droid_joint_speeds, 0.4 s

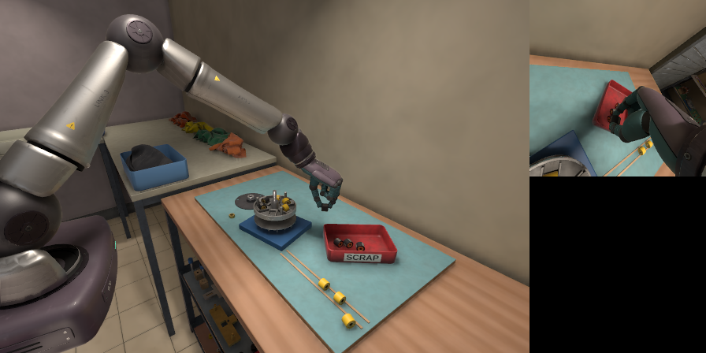R joints -35 49 -33 83 -9 29 59, 669 73 130, -1 0 -100, 82 -58 0, 4, tips 15 34 124, 17 60 126, 6 45 62, -10 42 57, -22 41 51. Torso joints 645. Base. Camera 273 -457 502, 35 84 -41, 92 -40 -3

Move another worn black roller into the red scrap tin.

[0.21, 0.28, 0.09, -0.26, 0.05, -0.08, -0.06, 1.00, 0.000, 0.000, 0.000, 0.000, 0.000, 0.000, 0.000, 0.000, 0.000, 0.001, 0.003, -0.004, 0.000, 0.000, 0.000, 0.000, 0.000, 0.000, 0.000]
